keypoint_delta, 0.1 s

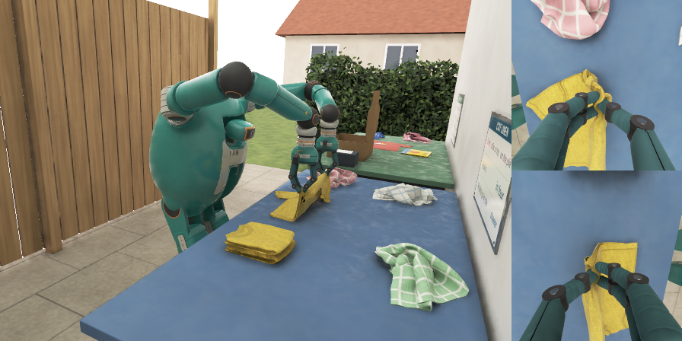R 171 353 1114, 0 100 0, -90 0 44, 0, tips 0 -7 146, 12 6 147, -12 6 147. L 296 357 1362, 1 100 1, 89 -1 -46, 0, tips 0 9 146, 12 -3 148, -12 -4 146. Base. Camera 1290, 1 26 97, 100 -4 0

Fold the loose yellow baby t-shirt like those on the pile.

R521522490505500497497500501t500526484i500481489m500480489 L520521489503500501503500501t500474486i500522488m500519490 B500500500
